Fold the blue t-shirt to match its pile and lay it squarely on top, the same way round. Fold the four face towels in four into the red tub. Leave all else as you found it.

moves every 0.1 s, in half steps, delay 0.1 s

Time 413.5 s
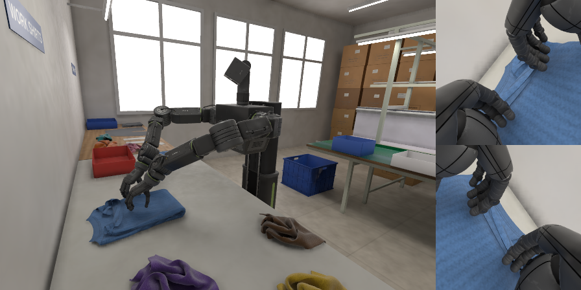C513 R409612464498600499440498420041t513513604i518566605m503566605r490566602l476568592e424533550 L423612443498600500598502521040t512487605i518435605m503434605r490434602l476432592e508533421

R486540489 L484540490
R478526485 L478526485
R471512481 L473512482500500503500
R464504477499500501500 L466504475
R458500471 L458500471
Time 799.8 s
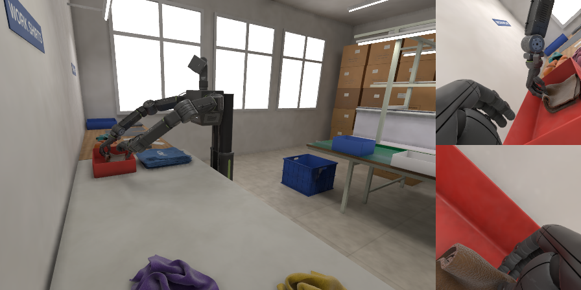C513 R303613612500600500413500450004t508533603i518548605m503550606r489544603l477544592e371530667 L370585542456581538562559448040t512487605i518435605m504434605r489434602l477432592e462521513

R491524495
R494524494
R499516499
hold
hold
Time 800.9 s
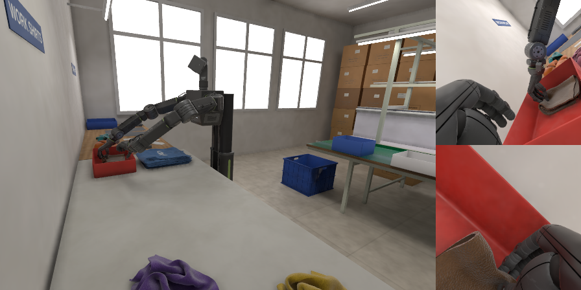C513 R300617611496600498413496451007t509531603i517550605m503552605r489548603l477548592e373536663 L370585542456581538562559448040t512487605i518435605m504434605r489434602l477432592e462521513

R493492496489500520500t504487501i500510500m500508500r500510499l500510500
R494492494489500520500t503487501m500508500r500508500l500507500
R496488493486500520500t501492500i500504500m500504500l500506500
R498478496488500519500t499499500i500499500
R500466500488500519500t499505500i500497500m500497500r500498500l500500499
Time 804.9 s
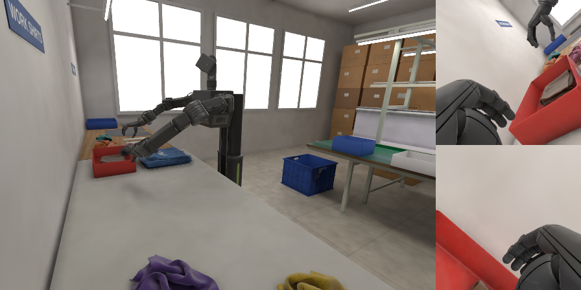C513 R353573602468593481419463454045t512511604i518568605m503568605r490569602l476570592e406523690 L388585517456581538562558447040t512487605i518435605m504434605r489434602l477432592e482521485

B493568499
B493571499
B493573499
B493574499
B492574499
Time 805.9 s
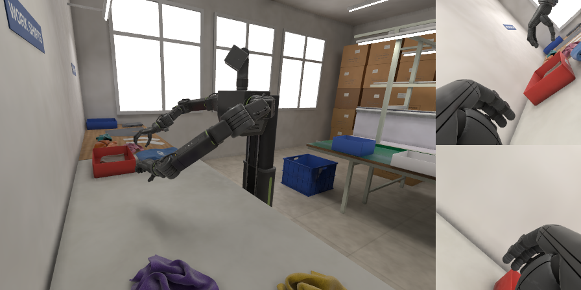C513 R398573539467593482419463455045t512511604i518568605m503568605r490569602l476570592e449523630 L432585454456581539561559447040t512487605i518435605m504434605r489434602l477432592e524521424

B495559499
B495554499
B495548499
B495541500
B496535500
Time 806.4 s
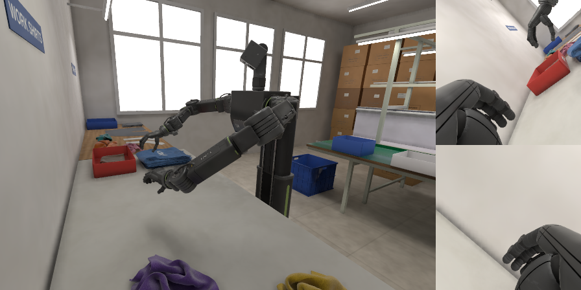C513 R412573518467593482419463455045t512511604i518568605m503568605r490569602l476570592e465523607 L446585433456581539561559447040t512487605i518435605m504434605r489434602l477432592e539521402

B497528500
B498520499
B499512500
hold
B502504508
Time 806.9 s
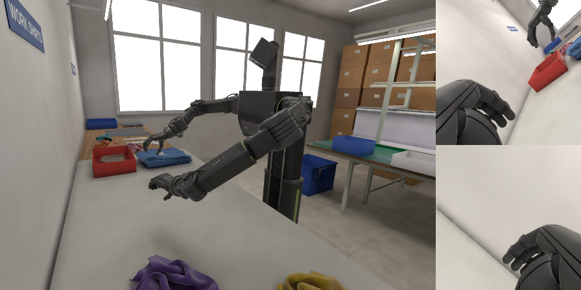C513 R419573509467593482419463455045t512511604i518568605m503568605r490569602l476570592e470523600 L453585424456581539561559447040t512487605i518435605m504434605r489434602l477432592e545521394

B503509521
B505517537
B507523550
B509528561
B510532569
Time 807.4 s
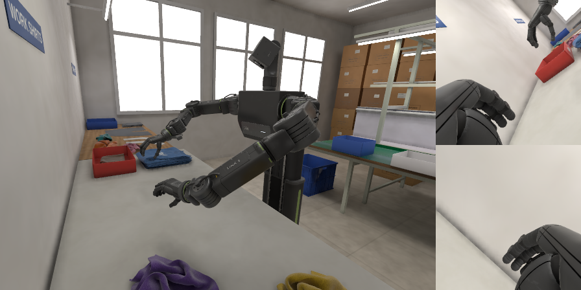C513 R423573479470593477426463444045t512511604i518568605m503568605r490569602l476570592e461523575 L468585399451581532568558456040t512487605i518435605m504434605r489434602l477432592e564521382

B510535574
B510535576
B509535575
B509533572
B509530565
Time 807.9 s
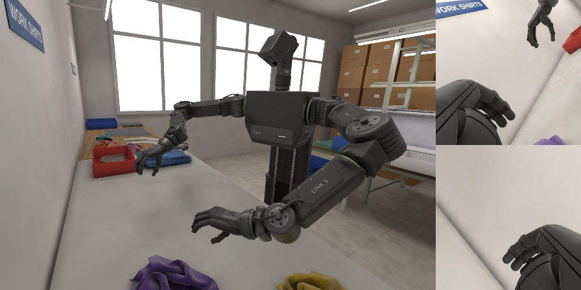C513 R440573428477593471441463428045t512511604i518568605m503568605r490569602l476570592e455523527 L504585362445581520577559473040t512487605i518435605m504434605r489434602l477432592e605521367

B508525556
B506520544
B504514530
B502507515
hold
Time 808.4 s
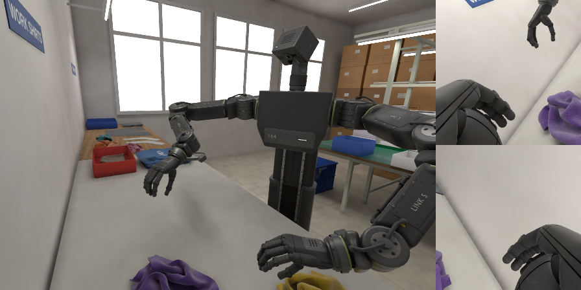C513 R460573396481593468454463419045t512511604i518568605m503568605r490569602l476570592e457523500 L534585341442581511580559486040t512487605i518435605m504434605r489434602l477432592e628521364

hold
hold
hold
hold
hold
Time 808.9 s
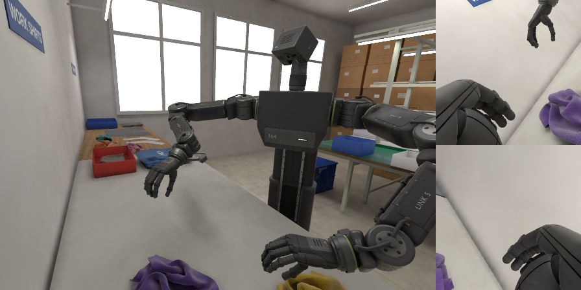C513 R459573397482593467454463419045t512511604i518568605m503568605r490569602l476570592e457523501 L533585342442581510580558486040t512487605i518435605m504434605r489434602l477432592e628521364

hold
hold
hold
R501506501e500508497 L501506501e497508500
R503520500e500522497 L501520501e497522500
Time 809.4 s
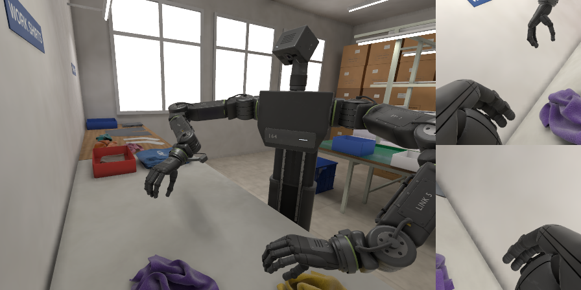C513 R460573397482593467454463419045t512511604i518568605m503568605r490569602l476570592e457523501 L533585342442581510580558486040t512487605i518435605m504434605r489434602l477432592e628521364

R503538500e500540497 L501540501e494542500
R501554501e501552496 L501554501e494556500
R501560501e501556496 L501560501e494560500
R501558501e500556497 L501558501e494558500
R501550501e500554497 L501550501e497554500
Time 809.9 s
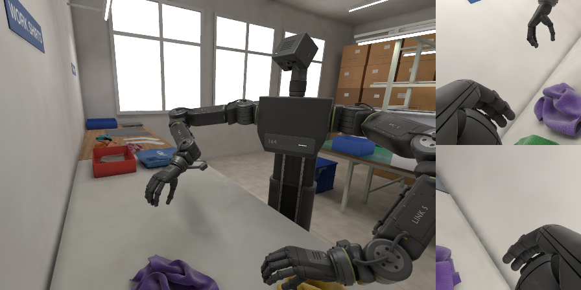C513 R460583396482593468454463419045t512511604i518568605m503568605r490569602l476570592e457532500 L533596342442581510580558486040t512487605i518435605m504434605r489434602l477432592e627531364

R501534501e499544499 L503534503e500542500
hold
hold
hold
hold
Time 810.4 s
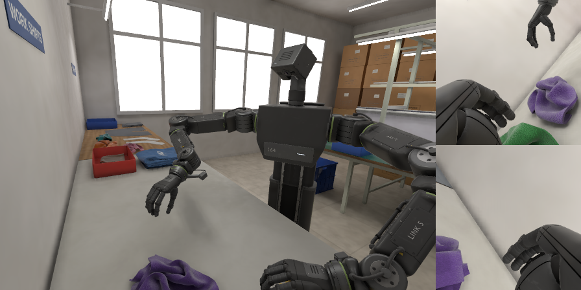C513 R460588396482593467454463419045t512511604i518568605m503568605r490569602l476570592e457537501 L533600342442581510580559486040t512487605i518435605m504434605r489434602l477432592e628536364

hold
R500506497494488500500 L521490501501490496500
R498512493490476502500 L544480503501480490500
R497516492487468502500 L562470504503472486500
R497516492487464502500 L568466507503470486500
R496518490486462500500 L569468506503470486500
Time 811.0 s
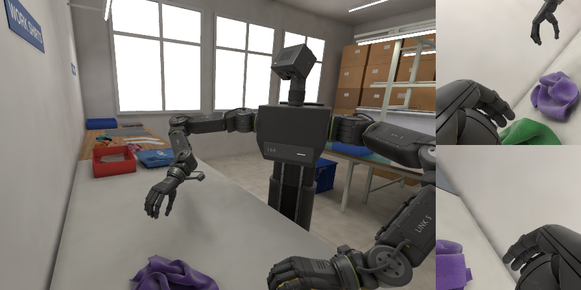C513 R459590395487591460467458416045t512511604i518568605m503568605r490569602l476570592e457538503 L541597342447585504584553498040t512487605i518435605m504434605r489434602l477432592e639531365

R494520489484462502500 L568468504503470486500
R493520490484462502500 L567468506504470484500
R493520490484462502500 L567468506504470484500
R496518490486462500500 L567468506504472484500
R496520490486462500500 L567468506503472486500
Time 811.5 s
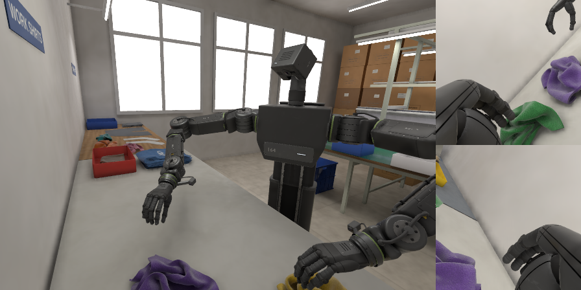C513 R458594392497586449488449415045t512511604i518568605m503568605r490569602l476571592e458542504 L554591342455589496588545516040t512487605i518435605m504434605r489434602l477432592e655524370

R496520490486464500500 L567468506501470484500
R493520490486464500500 L567468506502470483500
R494520489486464500500 L567468506504470484500
R494520489486464503500 L565468504504470484500e549476536
R494520489484462502500 L565468504504470484500e552490539
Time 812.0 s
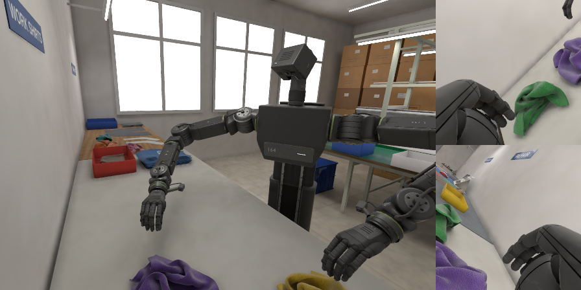C513 R457598389512580442512441420045t512511604i518568605m503568605r490569602l476571592e460551500 L569584343468594488586534537040t512487605i518435605m504434605r489434602l477432592e667517377

R494518489486464503500 L562472504504472484500e552502539
R496510493490474502500 L545478505503480489500e533504526
R498506496
hold
hold
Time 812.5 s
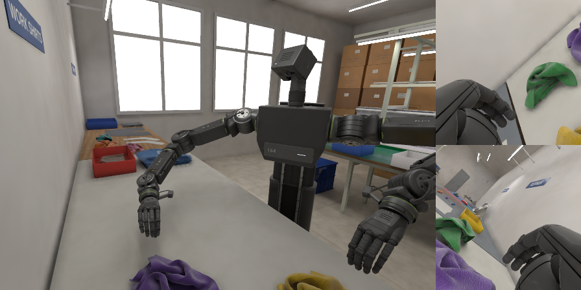C513 R456600387521577440526436428045t512511604i518568605m503568605r490569602l476571592e461556495 L577580343476596486583528548040t512487605i518435605m504434605r489434602l477432592e674518382

L501500501
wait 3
L501500501
hold
L501500501
hold
hold
R491506492499500499500i500499500m500499500r500499500l501499500
R483514483496498499500t500501500
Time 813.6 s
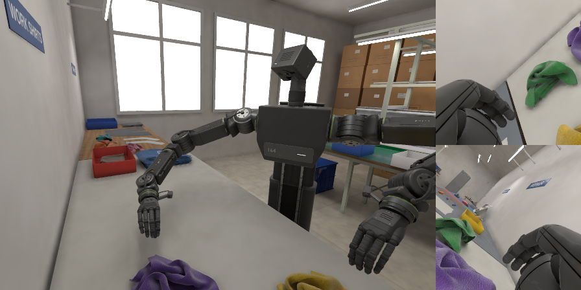C513 R456601387521577440526436428045t512511604i518568605m503568605r490569602l477570592e461556494 L578581343476596486583527548040t512487605i518435605m504434605r489434602l477432592e674518382

R477520475
R477522472496498499500r500499500l500499500
R482520475i500499500m500499500
R488520478496500499500
R495520482496500499500
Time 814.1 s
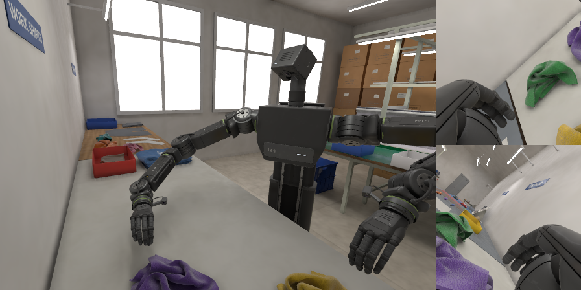C513 R452605382523575438526434429043t512511604i518567605m503567605r490567602l477569592e463560486 L578581343476596486583527548040t512487605i518435605m504434605r489434602l477432592e674518382

R500522486494500497500
R504524487494500497500
R505524489493500499500
R505520489
R508514489494500500500
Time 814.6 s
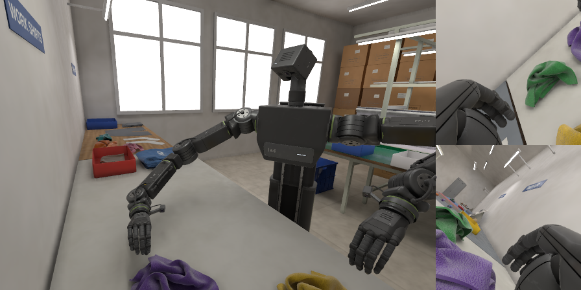C513 R452610378525572435525431433043t512511604i518567605m503567605r490567602l477569592e466565480 L578581343476596486583527548040t512487605i518435605m504434605r489434602l477432592e674518382

R510506487
R511502486
R511498486
R514498486
R514498488
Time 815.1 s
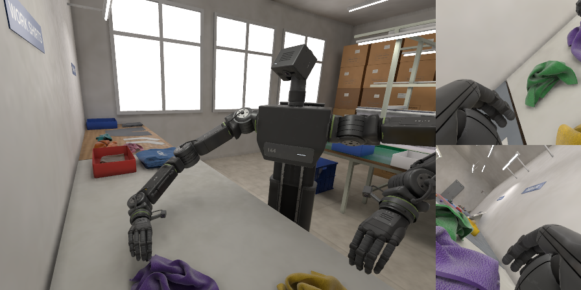C513 R454611375525571434525429434043t512511604i518567605m503567605r490567602l477569592e468566477 L578581343476596486583527548040t512487605i518435605m504434605r489434602l477432592e674518382

R513496490
R511490491
R511484494
R508480497
R510478498
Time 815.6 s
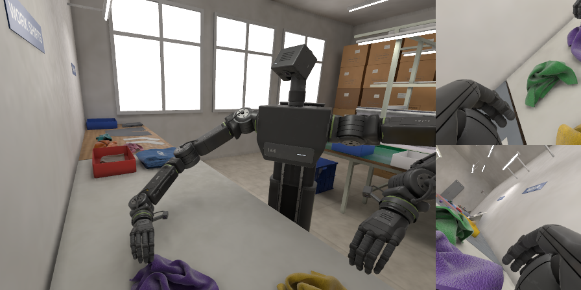C513 R456609373525571434525430434043t512511604i518567605m503567605r490567602l477569592e468566477 L578581343476596486583527548040t512487605i518435605m504434605r489434602l477432592e674518382

R510480498
R513484498
R513486498
R514488500
R516492498
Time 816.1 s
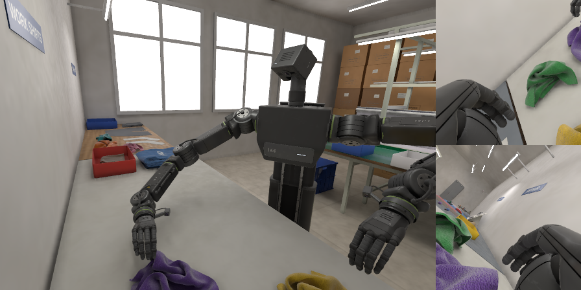C513 R458606372524571434525430434043t512511604i518567605m503567605r490567602l477569592e467564479 L578581343476596486583527548040t512487605i518435605m504434605r489434602l477432592e674518382

R517494500
R514496500
hold
hold
hold
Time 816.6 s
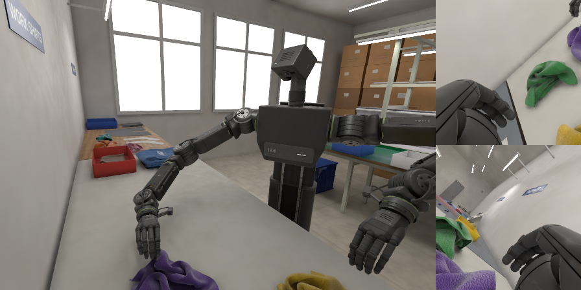C513 R460605372524571434525430434043t512511604i518567605m503567605r490567602l477569592e466564480 L578581343476596486583527548040t512487605i518435605m504434605r489434602l477432592e674518382

hold
R500500503t500501500i500499500r500496500l500496500
Rt501506500i500497500m500498500r500494500l500494500
R500502506t500502500i500498500r500498500l500499500
Rt500505500i500495500m500495500r500495500l500496500
R499502507t500504500i500495500m500495500
Ri500495500m500495500r500494500
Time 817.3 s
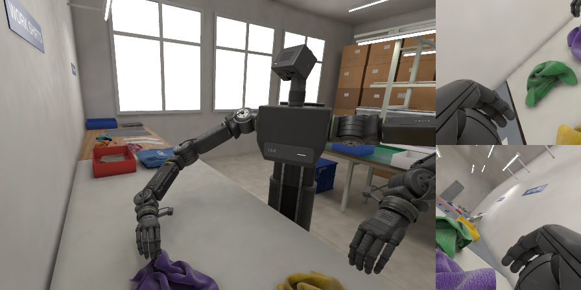C513 R460606372525571434525430434035t513515604i518563605m503563605r490562603l477564592e466565480 L578581343476596486583527548040t512487605i518435605m504434605r489434602l477432592e674518382

R499502507t500504500i500495500m500495500l500496500
R499502507t500504500i500495500m500495500r500495500l500496500
R499502507t500504500i500495500m500495500l500496500
R499500507t500504500i500494500m500495500r500495500l500495500
R499500507t500504500m500495500l500495500
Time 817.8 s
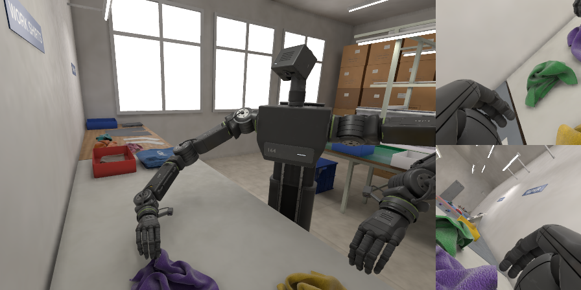C513 R460607373525571434525430434021t513522604i517554606m503555605r490554603l477557592e466565481 L578581343476596486583527548040t512487605i518435605m504434605r489434602l477432592e674518382

R499500507t500504500i500495500m500495500r500495500l500494500
R499502507t500504500m500496500
R499502507t500505500i500496500m500495500r500496500l500495500
R499502507t500505500i500497500
Rt500505500
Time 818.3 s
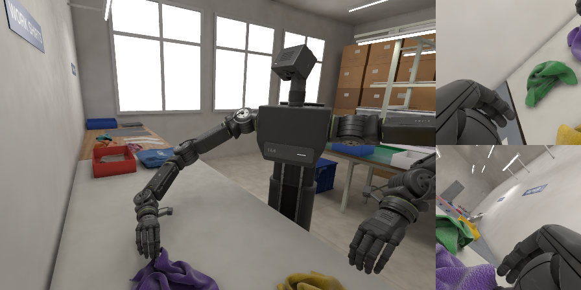C513 R459607374525571434525430434009t513527605i517549606m503549605r490549603l477551592e466565481 L578581343476596486583527548040t512487605i518435605m504434605r489434602l477432592e674518382

R500500506t500506498i500496498m500498499r500495500l500495500
Rt501513495i500491497m500496498r500493500l500493500
Rt502519492i499488496m500494498
Rr500496499
Ri499491496
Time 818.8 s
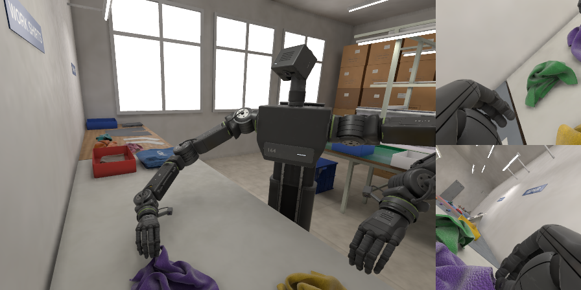C513 R459607375525571434525430434000t513538602i517544605m503543604r490542603l477543592e466565482 L578581343476596486583527548040t512487605i518435605m504434605r489434602l477432592e674518382

Ri500490496m501497499r500498500l500499500
Rt500497503i501496500m500497501r500497500l500497500
hold
R503492503500502500500t500499502i499495499m500497501
R507478504503504500500t500504500i499495498m500496500
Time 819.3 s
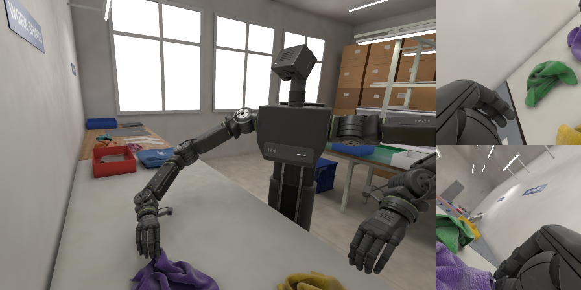C513 R459607375524571434525430434000t512535605i518543606m503541605r490538602l476540592e466565482 L578581343476596486583527548040t512487605i518435605m504434605r489434602l477432592e674518382

R509466505504508501500t500506500
R509470505i500497499m500499499
Rt502510496i499493498m501497498
R503492503t503520492i498487495m501494497
Rt503524489i498484493m501492496
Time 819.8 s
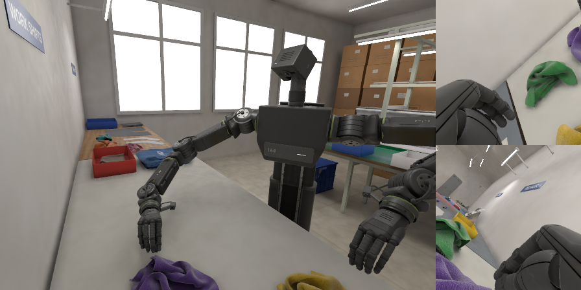C513 R460603375522572435523431431000t511537605i517542605m503540606r490538602l477539592e464562486 L578581343476596486583527548040t512487605i518435605m504434605r489434602l477432592e674518382

Rm501492496
Rt502500500i501500500m501502499r500504500l500504500
Rt502498500i501501501m501503500
Ri501501500
Rt500500499i501499500
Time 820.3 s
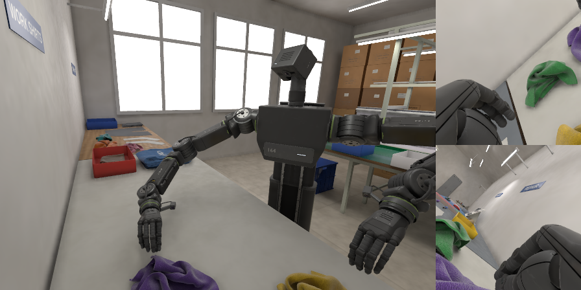C513 R460603375522572435523431431000t512536605i518543606m503542606r490541602l477543592e464562486 L578581343476596486583527548040t512487605i518435605m504434605r489434602l477432592e674518382

hold
Rt500502499i500499500m500499500
Rt500503499m500499499
Rt500504499i499498499
Rm500499499
Ri500498499
Rt501504498i500497499m500498499
